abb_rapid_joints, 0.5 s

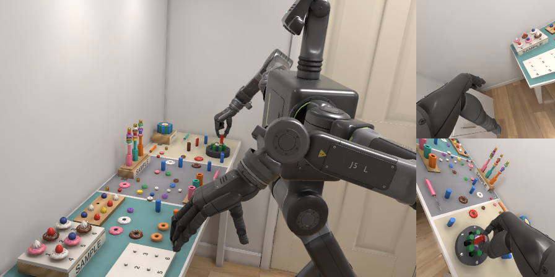R joints 59 109 -117 62 4 52 69, 107 -725 904, 0 0 -100, 98 22 0, 4, tips 15 33 124, 16 60 125, 7 45 63, -10 43 56, -22 42 51. L joints 94 116 -79 133 87 -67 19, 276 438 1113, 0 0 -100, -100 0 0, 96, tips 15 12 123, 21 -106 124, 4 -106 125, -13 -107 122, -28 -104 102. Torso joints 368. Base. Camera 353 1010 1503, -10 -94 -33, -99 8 7
T_ROB_R: MoveAbsJ [58.7,108.8,-117.3,62.5,3.5,52.5,68.7], vmax, fine, tool0;
T_ROB_R: g_MoveTo 4.1;
T_ROB_R: Set_thumb [15.2,33.0,124.2];
T_ROB_R: Set_index [15.7,59.6,124.8];
T_ROB_R: Set_middle [6.8,44.7,62.6];
T_ROB_R: Set_ring [-10.1,42.7,56.1];
T_ROB_R: Set_little [-22.0,41.9,51.0];
T_ROB_L: MoveAbsJ [94.4,115.6,-79.4,133.1,86.8,-66.6,19.4], vmax, fine, tool0;
T_ROB_L: g_MoveTo 96.0;
T_ROB_L: Set_thumb [15.0,12.0,123.1];
T_ROB_L: Set_index [21.1,-105.7,124.2];
T_ROB_L: Set_middle [4.0,-106.2,125.3];
T_ROB_L: Set_ring [-12.6,-106.9,121.5];
T_ROB_L: Set_little [-28.1,-104.4,102.2];
Set_torso [367.6];
Set_base [0.0,0.0,0.0];

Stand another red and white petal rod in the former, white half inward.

T_ROB_R: MoveAbsJ [58.2,107.6,-118.2,62.4,3.7,50.8,69.2], vmax, fine, tool0;
T_ROB_R: g_MoveTo 0.1;
T_ROB_R: Set_thumb [16.2,41.4,122.0];
T_ROB_R: Set_index [17.6,51.6,123.0];
T_ROB_R: Set_middle [6.7,44.9,63.3];
T_ROB_R: Set_ring [-10.6,42.2,56.5];
T_ROB_R: Set_little [-21.6,41.9,51.2];
